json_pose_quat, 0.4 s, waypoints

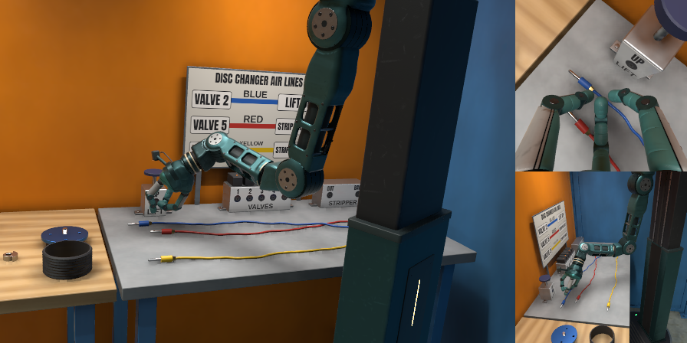R 527 86 900, 46 7 -88, -24 -95 -21, 19, tips 0 -21 152, 19 11 152, 9 -5 134. Base. Camera -529 927 1356, 63 -74 -24, -74 -66 8
{"arm": {"position": [0.527, 0.086, 0.900], "rotation": [0.073, -0.960, 0.145, -0.229], "gripper": 0.019, "thumb": [0.000, -0.021, 0.152], "index": [0.019, 0.011, 0.152], "middle": [0.009, -0.005, 0.134]}, "base": [0.000, 0.000, 0.000]}

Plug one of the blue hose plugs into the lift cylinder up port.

{"arm": {"position": [0.537, 0.099, 0.902], "rotation": [0.122, -0.969, -0.081, -0.201], "thumb": [0.000, -0.022, 0.152], "index": [0.018, 0.011, 0.153], "middle": [0.009, -0.006, 0.134]}}
